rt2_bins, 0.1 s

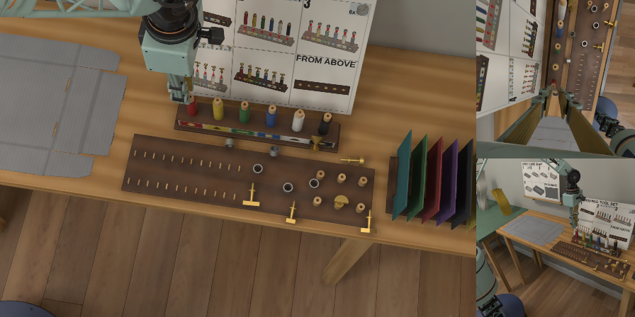R 720 -375 157, -2 0 -100, -99 -14 2, 19. Base. Camera 216 -661 1278, 33 11 -94, 31 -95 0

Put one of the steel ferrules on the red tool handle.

0 129 127 125 128 129 129 255 128 128 128
